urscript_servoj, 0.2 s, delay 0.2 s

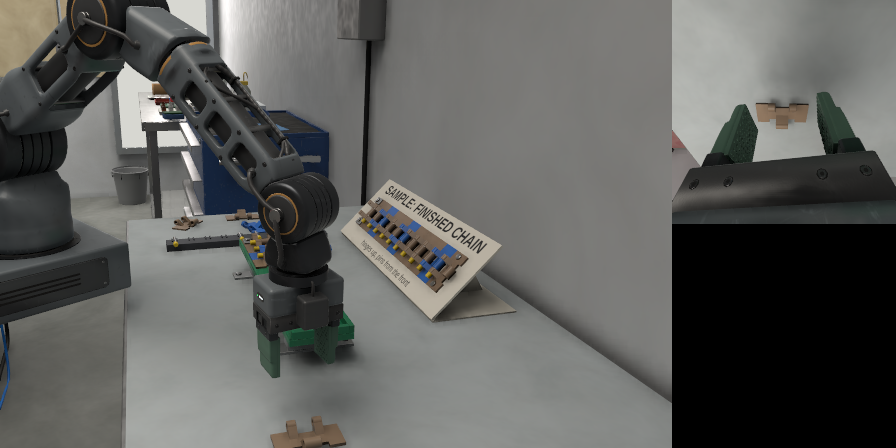R joints 78 48 84 0 48 29, 171 -519 82, 0 1 -100, 95 -30 0, 62. Torso joints 584. Base. Camera -300 -1019 459, 70 65 -29, 69 -72 2
servoj([1.3614, 0.8459, 1.4595, 0.0063, 0.8449, 0.5098])
rq_move(86)
set_torso([0.584])
set_base([0.000, 0.000, 0.0000])

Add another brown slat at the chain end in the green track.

servoj([1.4265, 1.0361, 1.2117, 0.0012, 0.8941, 0.6327])
set_base([0.000, 0.000, 0.0001])
